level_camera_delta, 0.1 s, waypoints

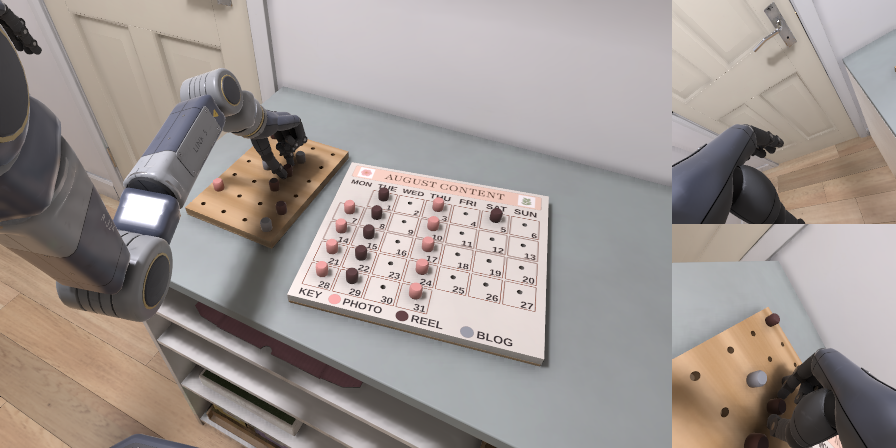R -112 555 717, 28 96 -9, 30 0 96, 11, tips 15 28 124, 15 63 126, 7 43 74, -10 40 66, -21 40 59. L -541 347 736, 0 100 0, -23 0 -97, 96, tips 15 12 123, 21 -106 124, 4 -106 125, -13 -107 122, -28 -104 102. Base. Camera 1353, -2 70 71, 100 3 0

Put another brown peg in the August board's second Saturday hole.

R500503500500500500489t500504500i501493500m500500500r500500499l500500500 L500500500 B500500500
